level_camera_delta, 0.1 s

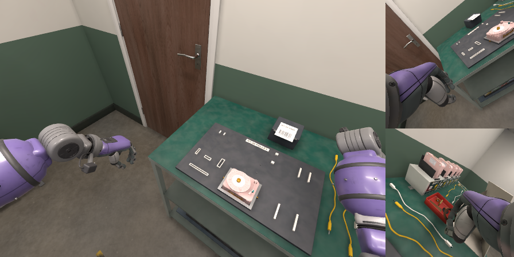R 553 498 243, 17 98 -6, 92 -18 -34, 0, tips 18 37 107, 19 52 109, 7 45 63, -10 43 56. L -227 489 326, 0 100 -1, -58 0 -81, 12, tips 15 -33 124, 24 -61 125, 7 -60 126, -10 -40 66. Base. Head 5 45. Camera 623, 0 70 71, 100 0 0

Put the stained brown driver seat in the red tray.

R563510470499525500500t501507496i501493496m500500500r500500500 L500500500500500500501i500500500m500500500r500499499 B500500500
